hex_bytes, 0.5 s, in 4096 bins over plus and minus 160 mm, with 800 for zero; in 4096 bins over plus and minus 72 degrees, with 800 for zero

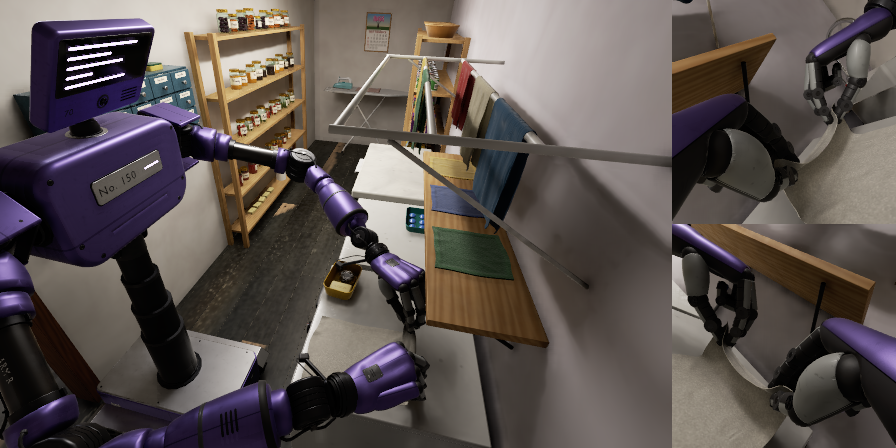R 226 843 487, 56 79 24, 73 -61 32, 0, tips 27 72 216, 41 92 219, 10 91 218, -18 75 98, -39 73 89. L 267 845 673, 33 79 -52, -42 61 67, 0, tips 27 -74 215, 41 -94 219, 11 -92 218, -18 -75 98, -39 -73 89. Camera 936, 2 56 83, 100 -3 0

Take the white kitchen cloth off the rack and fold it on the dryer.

B0B4F5556846848788FFF800800800800800800800800800800800800800800800BADAAD5B37CF819812FFF800800800800800800800800800800800800800800800
